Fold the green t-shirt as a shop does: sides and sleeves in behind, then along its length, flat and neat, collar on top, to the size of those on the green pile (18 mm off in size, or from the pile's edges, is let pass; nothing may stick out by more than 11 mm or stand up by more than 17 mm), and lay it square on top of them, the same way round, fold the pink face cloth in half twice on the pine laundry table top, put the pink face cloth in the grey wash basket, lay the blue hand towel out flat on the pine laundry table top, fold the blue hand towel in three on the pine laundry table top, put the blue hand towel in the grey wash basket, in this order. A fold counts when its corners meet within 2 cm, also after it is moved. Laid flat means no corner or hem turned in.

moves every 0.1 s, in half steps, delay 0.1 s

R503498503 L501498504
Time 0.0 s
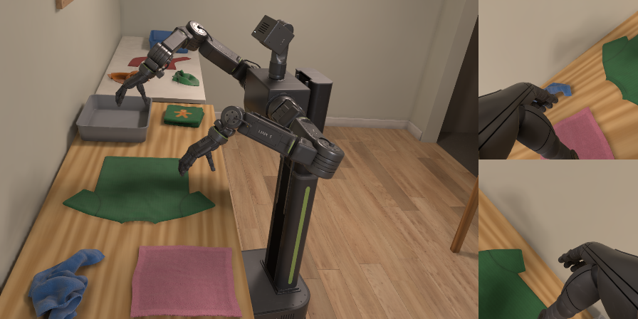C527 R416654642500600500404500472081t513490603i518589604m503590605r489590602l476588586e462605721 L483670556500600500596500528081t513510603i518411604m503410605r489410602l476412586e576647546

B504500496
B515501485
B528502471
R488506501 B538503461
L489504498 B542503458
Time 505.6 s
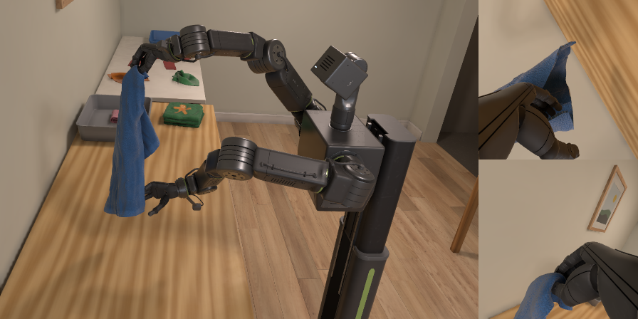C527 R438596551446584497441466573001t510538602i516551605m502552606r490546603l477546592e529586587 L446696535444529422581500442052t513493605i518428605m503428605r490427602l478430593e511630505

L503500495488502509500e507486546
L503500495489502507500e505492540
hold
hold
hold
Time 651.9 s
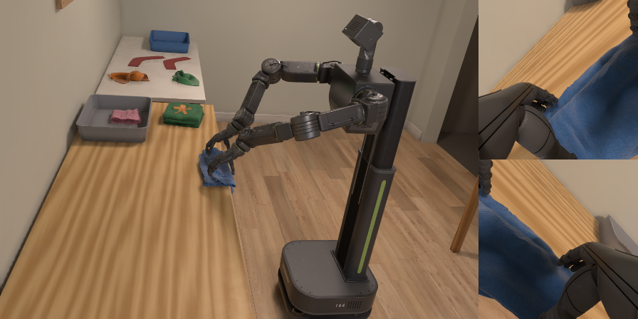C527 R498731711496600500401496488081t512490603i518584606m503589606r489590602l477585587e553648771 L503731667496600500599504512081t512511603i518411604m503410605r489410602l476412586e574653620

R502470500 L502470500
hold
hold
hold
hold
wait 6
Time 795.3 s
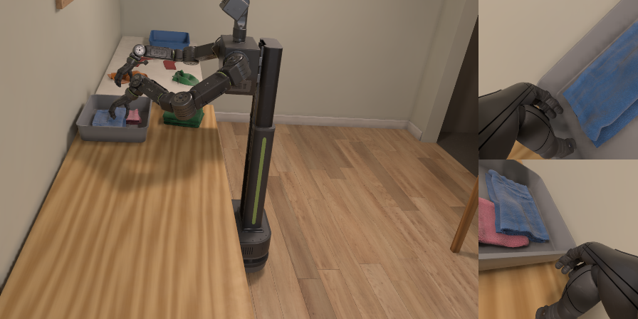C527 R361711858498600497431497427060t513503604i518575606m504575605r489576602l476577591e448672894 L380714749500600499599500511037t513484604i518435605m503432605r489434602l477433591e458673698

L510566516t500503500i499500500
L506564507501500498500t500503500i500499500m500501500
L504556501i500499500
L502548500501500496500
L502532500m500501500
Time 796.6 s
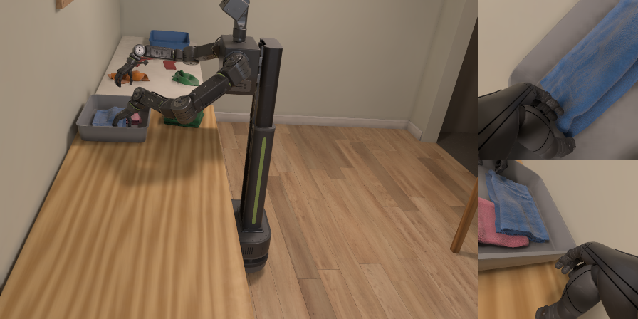C527 R361711858498600497431496427060t513503604i518575606m504575605r489576602l476577591e448672894 L381731753502600500599498512034t513484604i518437605m503437605r489436602l477435591e459680703

L501500498
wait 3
L502500500
L500502500
L500506500
L502508501
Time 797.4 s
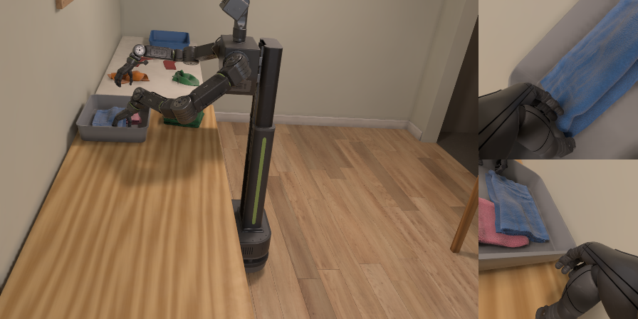C527 R361711858498600497431496427060t513503604i518575606m504575605r489576602l476577591e448672894 L381731752502600500599498512034t513484604i518437605m503437605r489436602l477435591e459680703

L504508501
L506506501
L508506500
L510506500
L510506500
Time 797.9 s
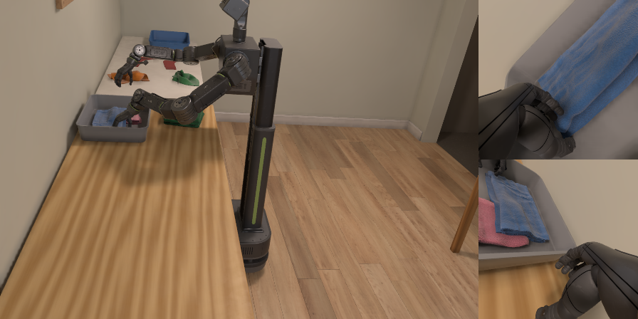C527 R361711858498600497431496427060t513503604i518575606m504575605r489576602l476577591e448672894 L381733753502600500599498512035t513484604i518437605m503437605r489436602l477435591e459681703

L510506500
L508506500
hold
L504502499
hold
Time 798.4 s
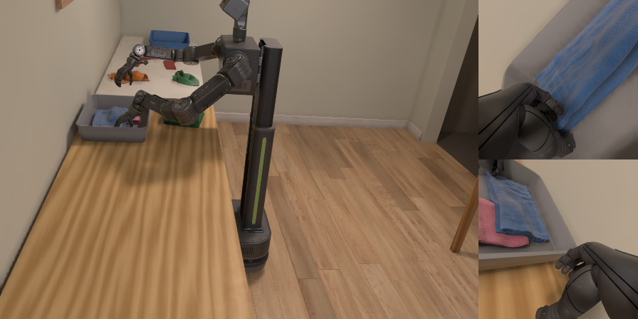C527 R361711858498600497431496427060t513503604i518575606m504575605r489576602l476577591e448672894 L383735753502600500599498512035t513484604i518437605m503437605r489436602l477435591e460682703

hold
hold
L502486500
L501472498502500501500i500499500m500499500l500499500
L500460498e493482489
L499456496500500502500t500503500i500497500m500497500r500498500l500498500e491478490
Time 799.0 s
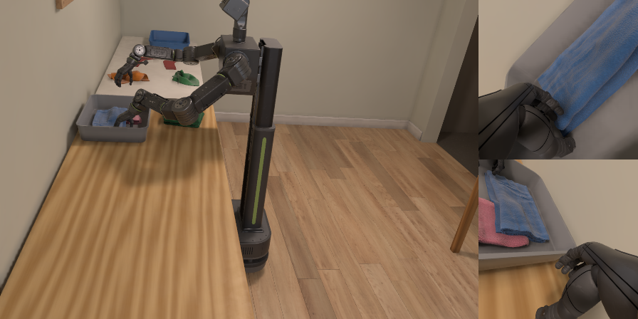C527 R361711858498600497431496427060t513503604i518575606m504575605r489576602l476577591e448672894 L383732753502600501599498512035t513484604i518437605m503437605r489436602l477435591e460681702

L497452497499500502500i500498500m500498500
L494448493499500504500t500503500i500497500m500497500r500497500l500497500
L493440489t500503500i500497500r500497500l500497500
L492434485501500504500m500498500r500497500l500497500
L491436480t500504500i500497500m500497500r500496500l500497500
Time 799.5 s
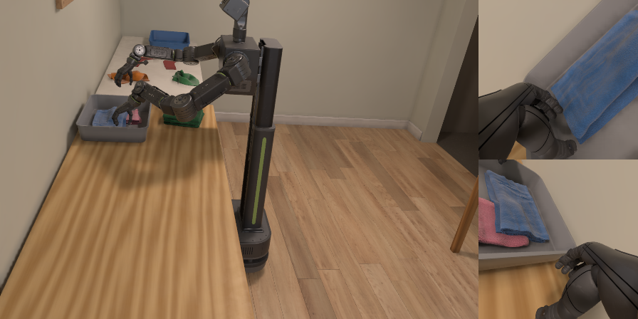C527 R361711858498600497431496427060t513503604i518575606m504575605r489576602l476577591e448672894 L381721751500600500599500512042t513488604i518433605m503433605r489433602l477431591e459676699

L492448475499502502500t500502500r500498500
L492464467499504502500t500504500i500497500m500496500r500497500l500497500
L493480463500508502500t500502500m500498500
L494490458500514502500t500504500i500497500m500497500r500497500l500497500
L495496452500520502500t500502500
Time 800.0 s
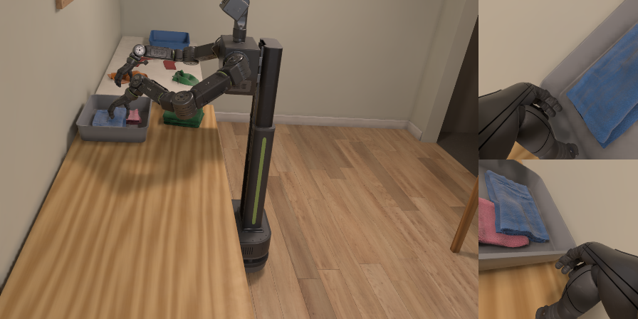C527 R361711858498600497431496427060t513503604i518575606m504575605r489576602l476577591e448672894 L379712745498600500600502508050t512492604i518429605m503429605r489429602l476427591e459672695

L496496450500528502500t500503500i500497500m500497500r500497500
L498498447500534502500l500499500
L497496445500536502500t500502500i500498500m500498500r500498500l500498500
L499498445500538502500t500502500i500498500m500498500r500498500l501499500e520476471
L500498447500538500500l501499500
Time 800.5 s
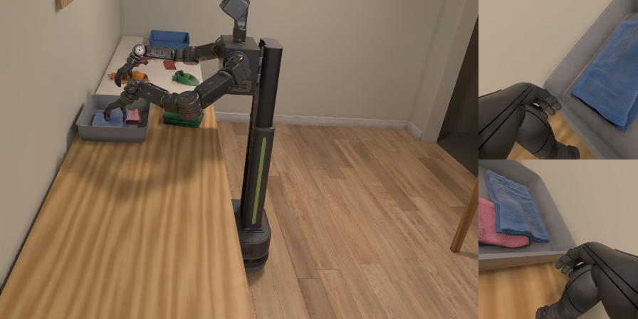C527 R361711858498600497431496427060t513503604i518575606m504575605r489576602l476577591e448672894 L378711733497600501599503485057t512495604i518426605m503426605r489425602l476423591e465669688

L500498447500538500500
L501498451500538500500
L501498452500538502500
L502498454500536502500
L500498459500532502500
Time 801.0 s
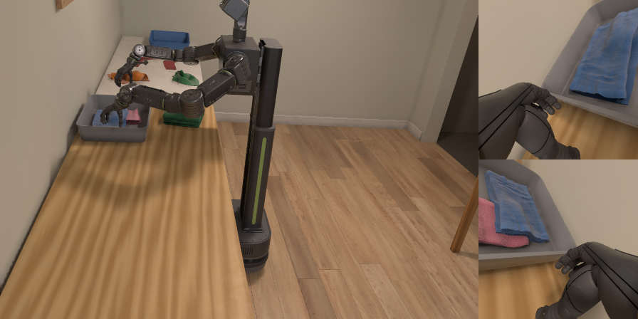C527 R361711858498600497431496427060t513503604i518575606m504575605r489576602l476577591e448672894 L377711722497600502590504456059t512496604i518425605m503425605r489424603l477424591e468665683

L502498473500522500500
hold
hold
L502498500
hold
R503498497t500501500l500499500
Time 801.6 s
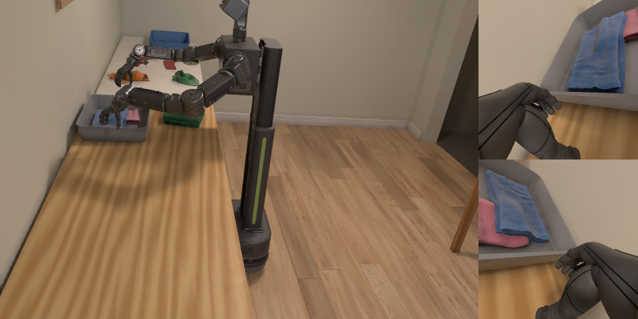C527 R361711858498600497431497427060t513503604i518575606m504575605r489576602l476577591e448672894 L377711718497600503584504445059t512496604i518425605m503425605r489424603l477424591e469665683

R505498485500510502500
R506498472502522501500i500499500m500499500r500499500l500499500
R509500461502532500500t500506500i500498500
R510498456500536500500t500502500i500499500m500498500l500501500
R511498452500538500500t500505500i500499500r500498500
